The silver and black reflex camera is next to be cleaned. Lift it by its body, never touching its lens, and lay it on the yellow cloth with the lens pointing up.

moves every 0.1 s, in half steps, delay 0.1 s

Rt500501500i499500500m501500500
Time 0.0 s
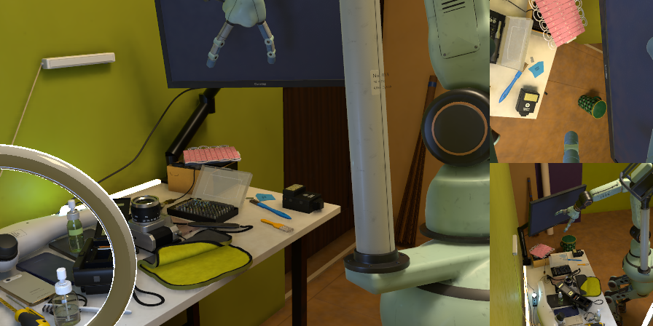C516 R498516566482580558571470563142t500418647i571541647m429541647e577452479

R494508493499500502500t500511500i491495500m509495500
R483520484497498503500t500509503i488493504m512493504
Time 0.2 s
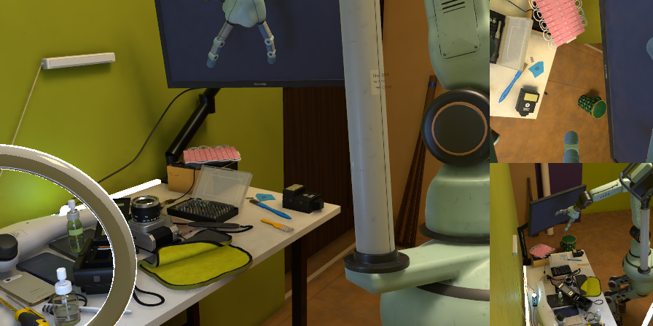C516 R497517566482580558571470564141t500421647i568539647m432539647e577452479

R469536471494496504500t500503500i497498500m503498500
R457550459490496507500t500500499i499499499m501499499
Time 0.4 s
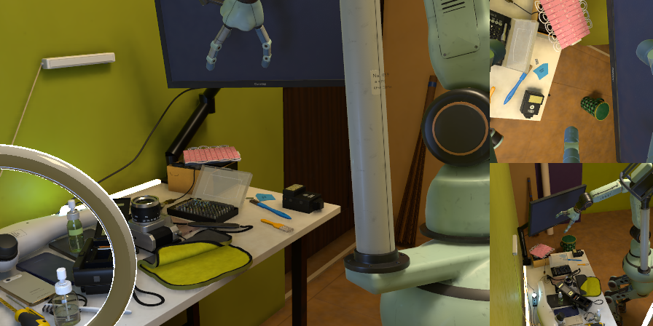C516 R494521563480581556571473565128t500426648i562536649m438536649e576452479

R449562448488496508500i501501498m499501498
R444566444488494508500t500502499i499500499m501500499
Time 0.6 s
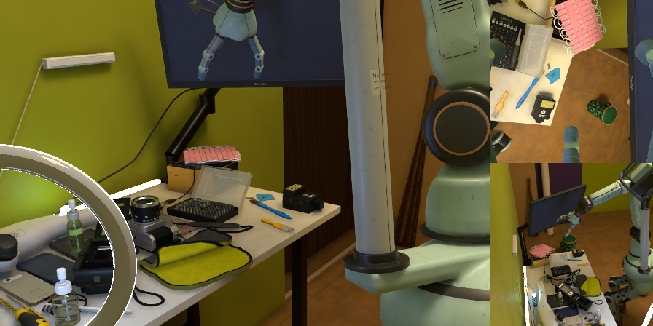C516 R488527557477582552571477567129t500426647i562536647m438536647e574453480

R444568444487492509500t500506501i493496501m507496501
R444570444487494509500t500520502i474485502m526485502
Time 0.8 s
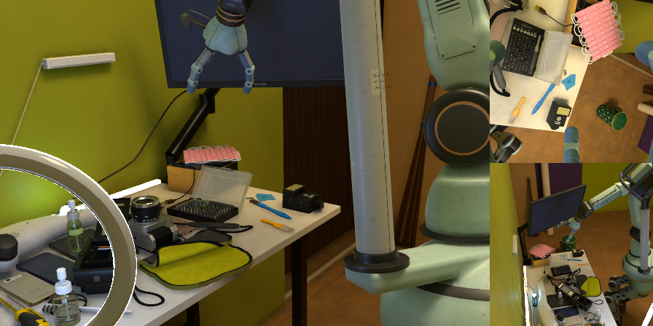C516 R482535551473584547569483570126t500428647i561535647m439535647e571454482

R446570445485494509500t500508501i491494501m509494501
R444570444485494509500t500495498i507504498m493504498
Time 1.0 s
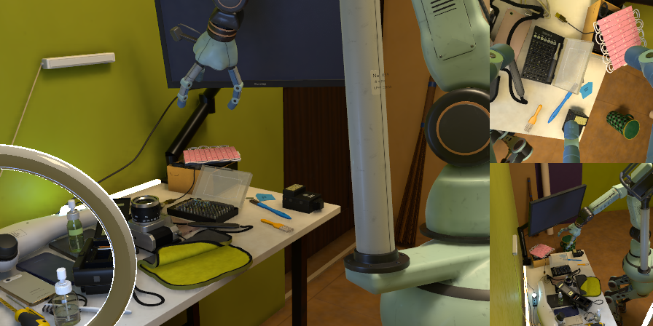C516 R478541546471585544569487571100t500439649i548528649m452528649e569454482

R446574445487494509500
R449574448487492509500
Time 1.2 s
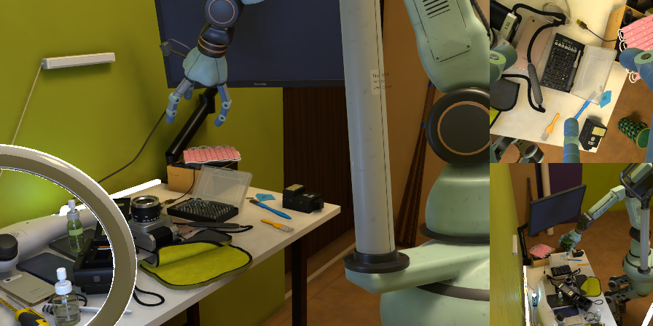C516 R470551538466586538567494574117t500431647i557533648m443533648e562457484

R449576448487492509500t500498500
R449578448487494509500
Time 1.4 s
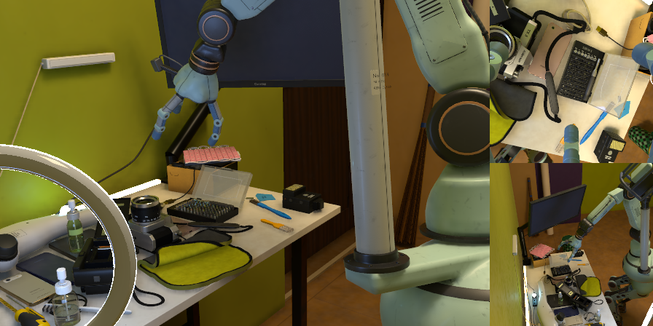C516 R464559532462587532565500576124t500429646i560535647m440535647e556459486

R454574452487494509500
R458570457487494509500
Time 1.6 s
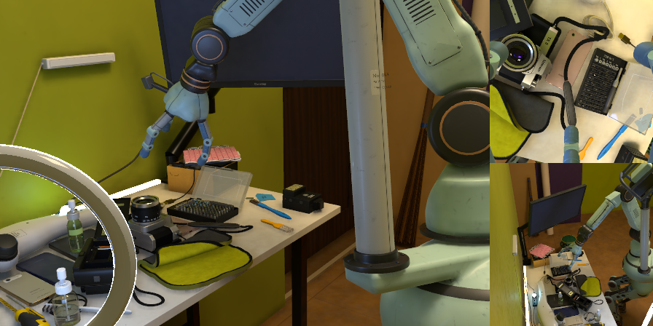C516 R458568527459587527563506577125t500429647i561535647m439535647e551462487

R466560465490496507500
R475546473493496506500
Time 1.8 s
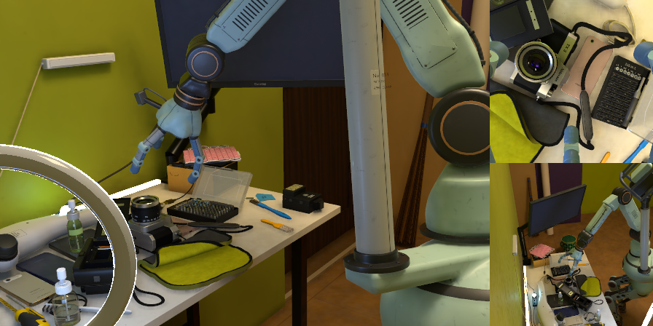C516 R454575522457587523562510578125t500429647i561535647m439535647e546465488

R485526484
R494510493
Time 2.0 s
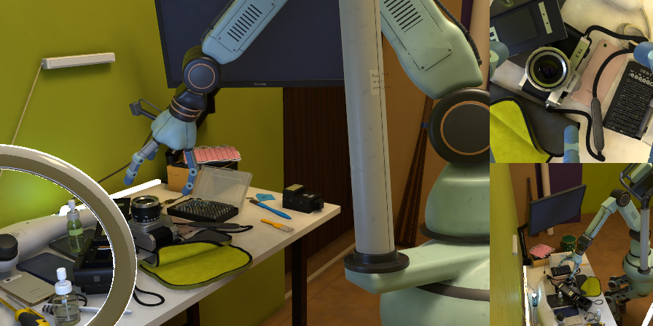C516 R453578520455587521561512578125t500429647i561535647m439535647e543466489

hold
hold
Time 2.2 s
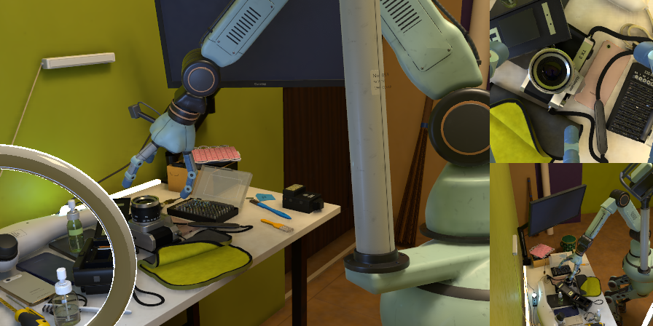C516 R452578520455587521561513578125t500429647i561535647m439535647e543467489

R502502501498500499500i501500500m499500500
R505510498496500494500t500499500
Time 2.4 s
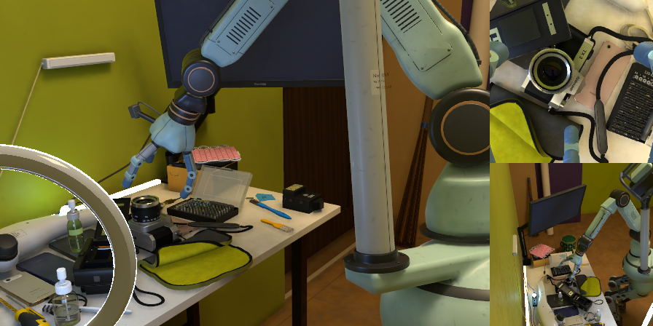C516 R452578520455587521561513578125t500429647i561535647m439535647e543467489

R508518493493500486500
R513530486488500477500
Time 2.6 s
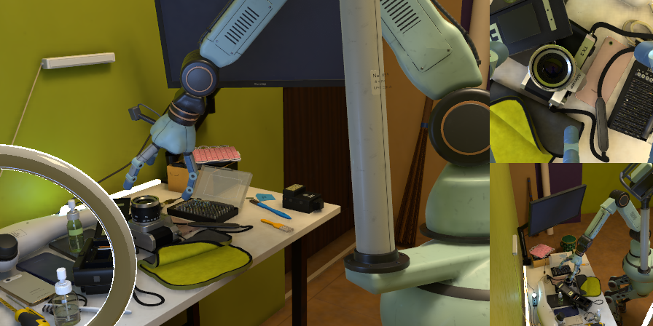C516 R453580520458588520561512578126t500429647i561535647m439535647e543467489

R517544481485500469500
R515554482485498469500
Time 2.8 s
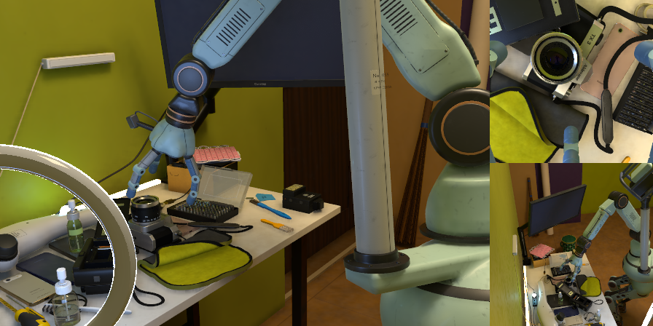C516 R456585517470594514563509577126t500428647i562535647m438535647e538470490

R512562483486498472500
R504562491489500480500
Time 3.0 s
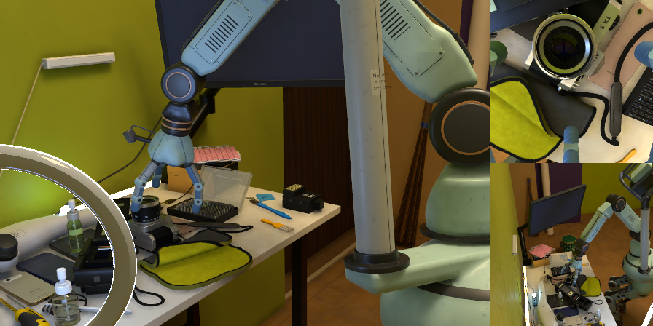C516 R457592515480598509563506578126t500428647i562535647m438535647e533475492

R496558498494500489500
R494548504498500495500
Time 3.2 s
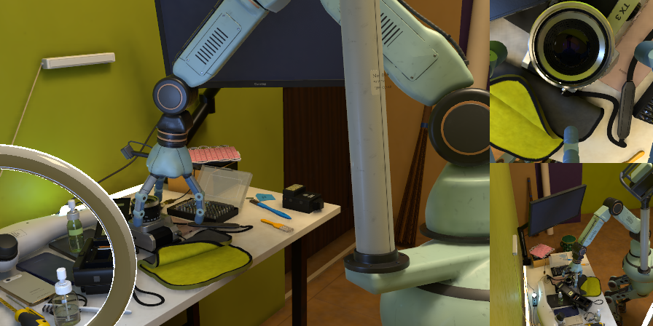C516 R457598515485599506563505577126t500428647i562535647m438535647e529479493

R497536503
R497528503
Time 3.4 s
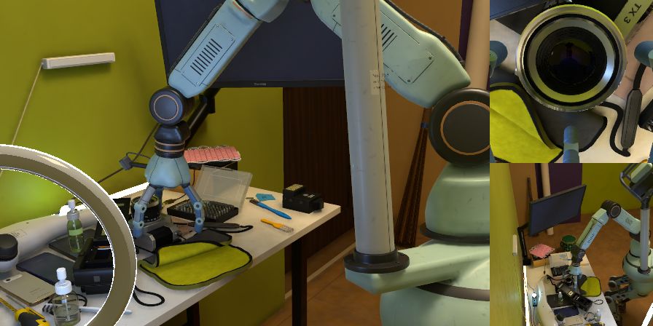C516 R457602515486599506563504577126t500428647i562535647m438535647e527481494

R497522503
hold
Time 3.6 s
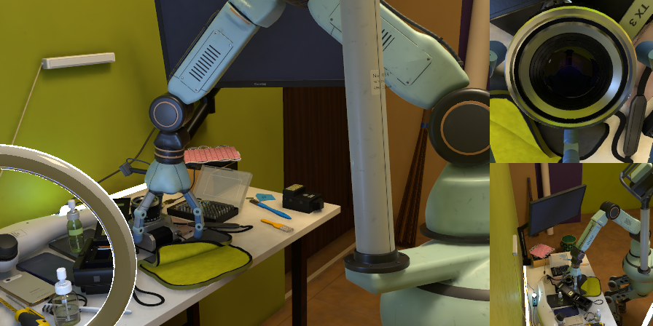C516 R456605516486599506563504577126t500428647i562535647m438535647e525484494

R500504500
hold
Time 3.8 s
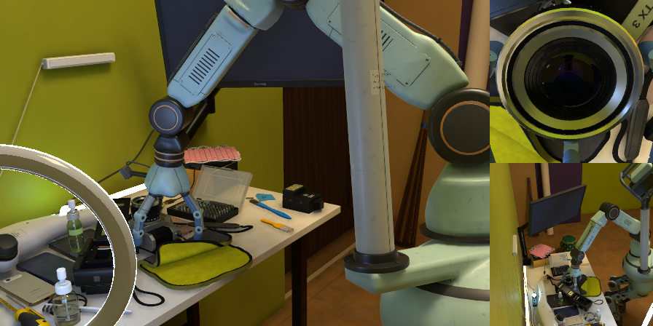C516 R456606516486599506563504577126t500428647i562535647m438535647e525484495

hold
hold
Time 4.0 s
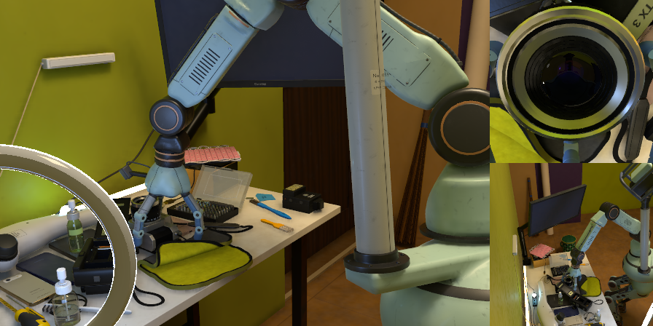C516 R456606516486599506563504577126t500428647i562535647m438535647e525484495

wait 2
Rt500506500i496498500m504498500
hold
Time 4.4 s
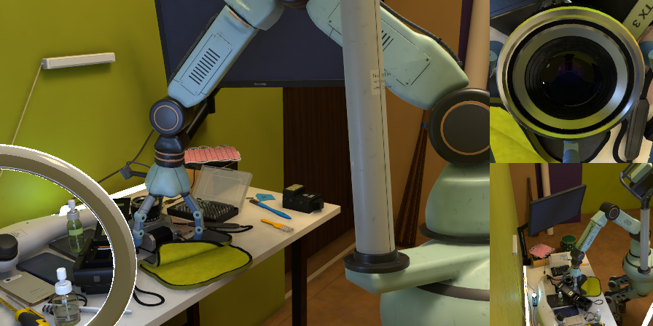C516 R456606516486599506563504577125t500429647i561535647m439535647e525484495

Ri496498500m504498500
Rt500502500i496498500m505498500
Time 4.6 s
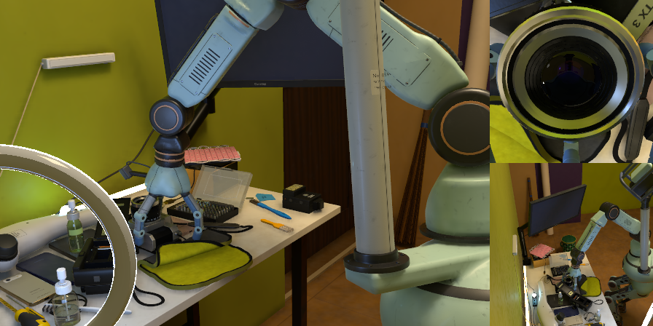C516 R456606516486599506563504577117t500434647i558533647m442533647e525484495

Ri495498500m505497500
Rt500497500i495498500m505497500
Ri495497500m505497500
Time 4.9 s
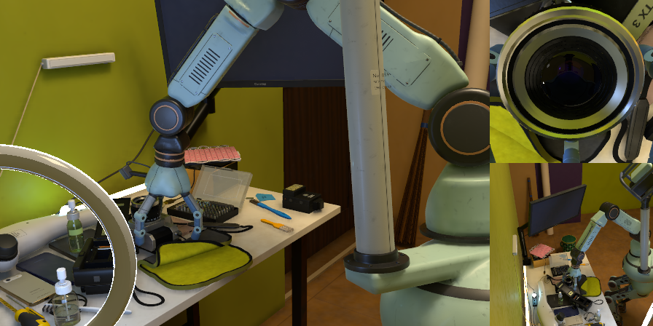C516 R456606516486599506563504577112t500434647i555532647m445532646e525484495

Ri496497500m505497500
Ri500499500m505497500
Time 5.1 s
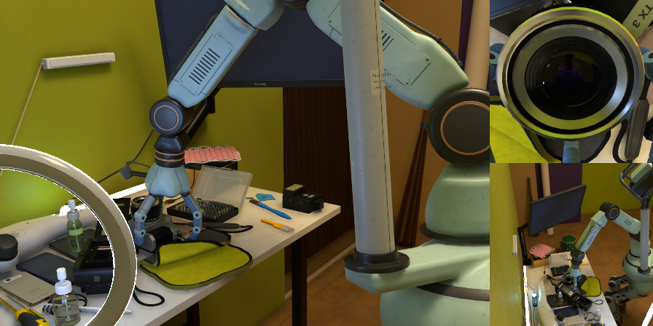C516 R456606516486599506563504577110t500432647i553531646m448530646e525484495

Ri501500500m505497500
Rm505497500
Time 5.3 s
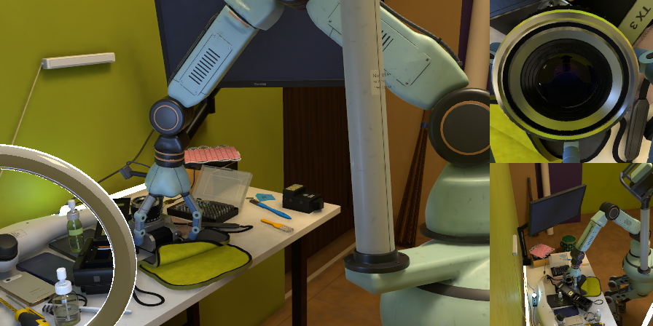C516 R456606516486599506563504577108t500431647i552530646m450529646e525484495

Rm505497500
Rm505497500
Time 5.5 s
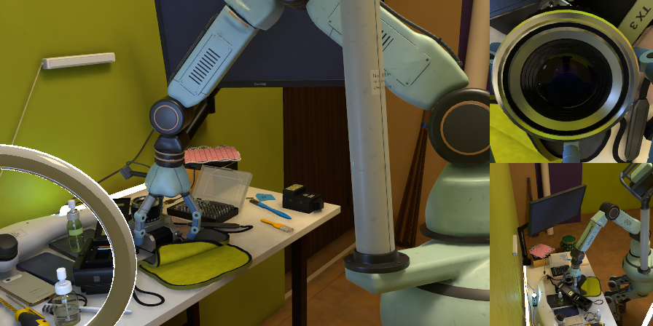C516 R456606516486599506563504577106t500431647i553530646m453527646e525484495

Rm505497500
Rm505497500
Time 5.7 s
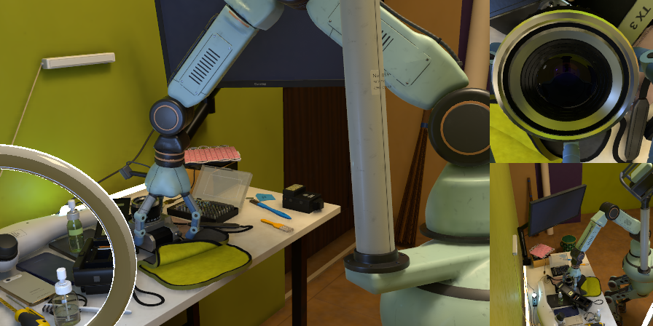C516 R456606516486599506563504577105t500431647i553530646m456526646e525484495

Rm505497500
Rm504497500
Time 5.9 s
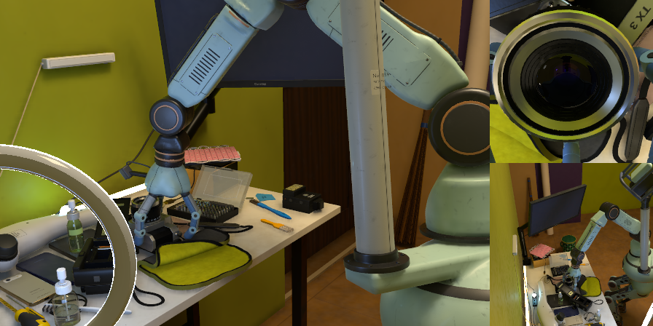C516 R456606516486599506563504577103t500431647i553530646m458524646e525484495

Rm504498500
Rm504498500
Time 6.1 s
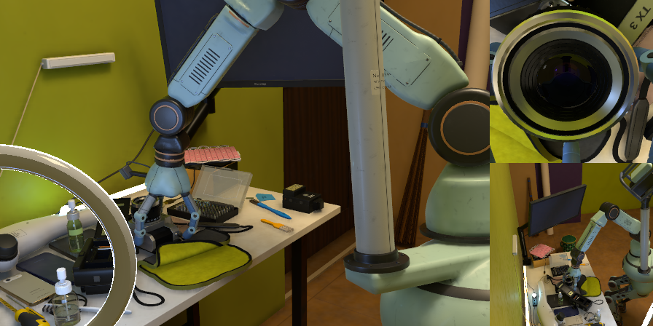C516 R456606516486599506563504577100t500431647i553530646m461523646e525484495

Rm504498500
Rm504497500
Rm504497500
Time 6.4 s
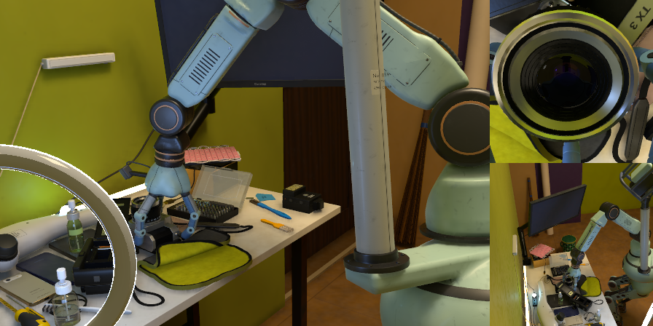C516 R456606516486599506563504577099t500431647i553530646m463522646e525484495

Rm504497500
Rm504498500
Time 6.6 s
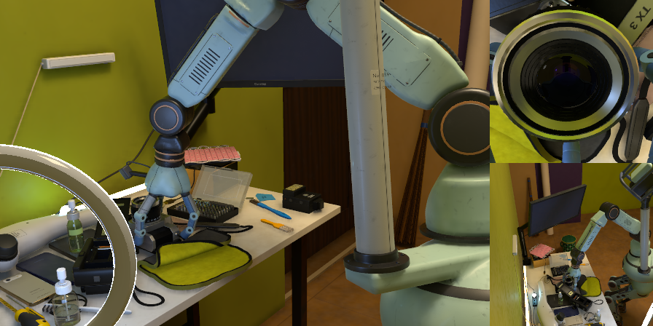C516 R456606516486599506563504577097t500431647i553530646m465520647e525484495

Rt500513500i494497500m505498499
Rt500524500i480489499m516491495
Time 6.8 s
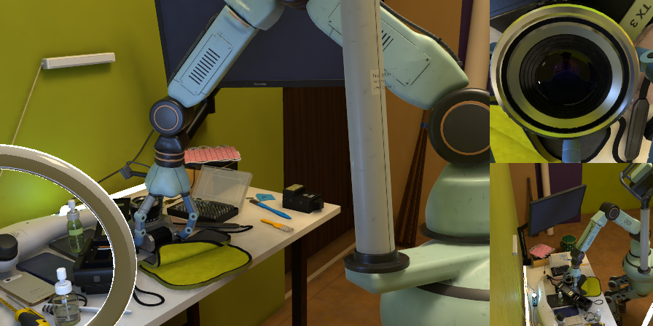C516 R456606516486599506563504577096t500431647i553530646m467519647e525484495

Rt500534497i465480494m529483487
Rt500539494i456474488m537478479
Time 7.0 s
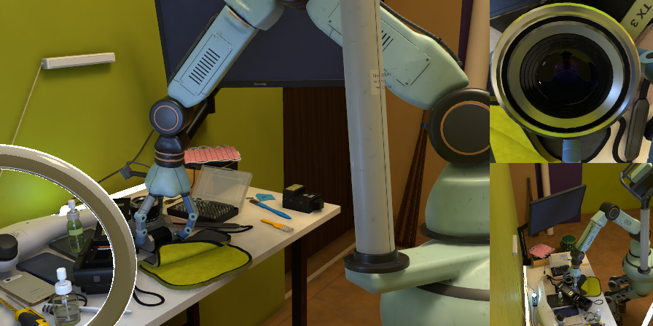C516 R456606516486599506563504577089t500438647i551530646m468519646e525484495

hold
hold
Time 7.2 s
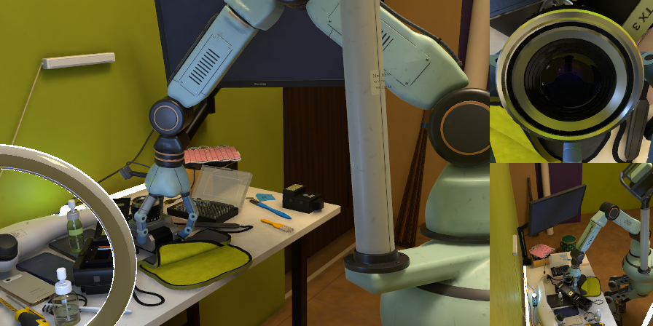C516 R456606516486599506563504577087t500440647i549530646m469520646e525484495

hold
Rt500536494m536476479
R500498500
R504490502
R509482504
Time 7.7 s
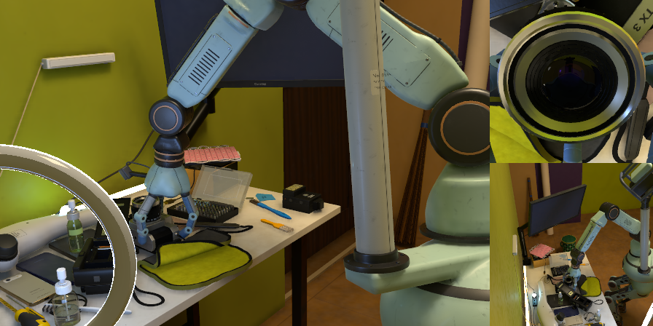C516 R456606516486599506563504577086t500441646i549530646m469520646e525484494

R518478508
R527476508
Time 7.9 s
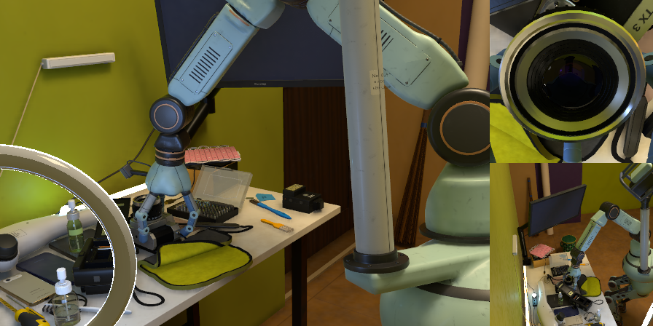C516 R457604516486599506563504577086t500441646i549530647m469520646e527482495

R536470508
R541466508
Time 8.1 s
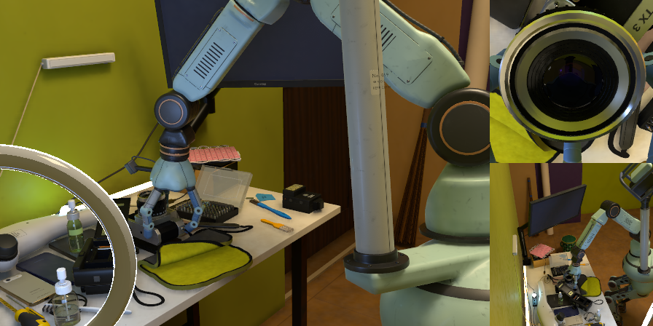C516 R461602517486599506563504577086t500441646i549530647m469520646e530479495

R543452502
R543440493
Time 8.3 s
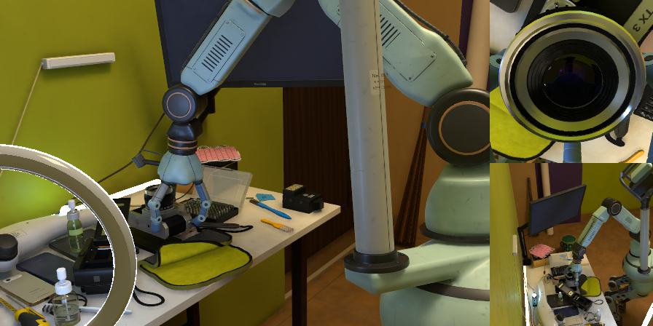C516 R464600518486599506563504577086t500441646i548530647m468520646e532477495

R542440475501498503500
R543452458501494503500
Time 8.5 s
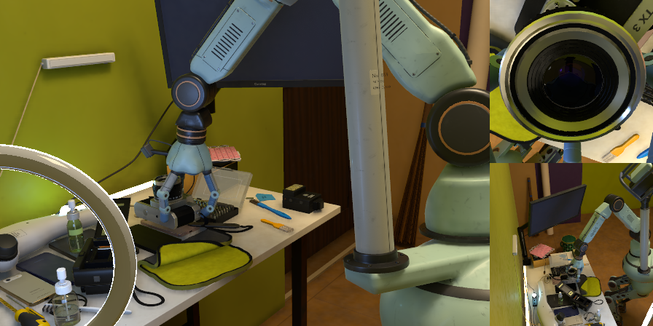C516 R469593517486599506563504577086t500441646i548531647m468520646e538472493

R546466446503488503500
R548480438503484503500
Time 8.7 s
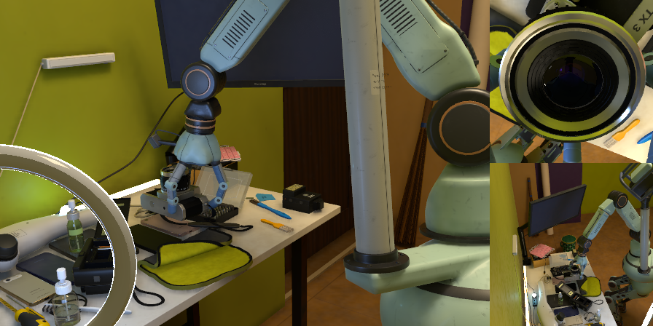C516 R475588512485599506561504579086t500441646i548531647m468520646e546465489

R543494434503480503500
R539504434503480503500
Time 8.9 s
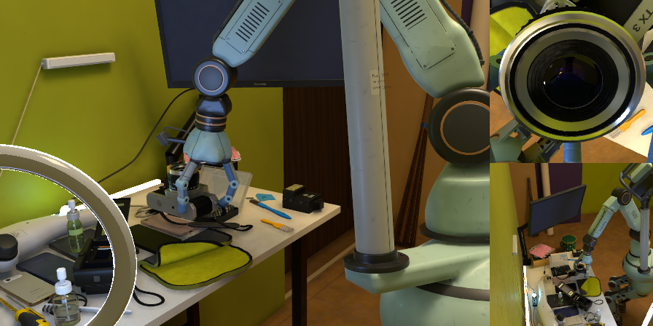C516 R480587504484598506555504583086t500441646i548531647m468520646e550462486

R528522438503482503500
R518538442503486503500
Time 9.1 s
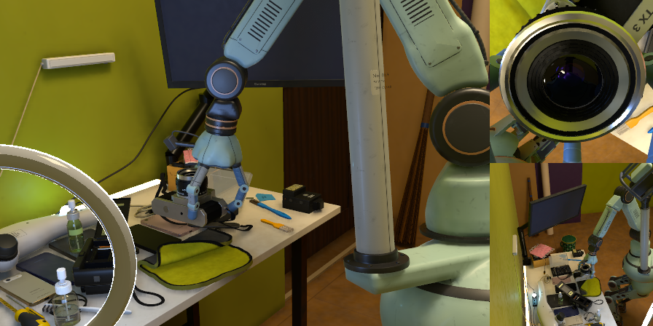C516 R484588497482598506549503587086t500441646i548531647m468520646e550461484

R509550456501492503500
R504552473501496503500
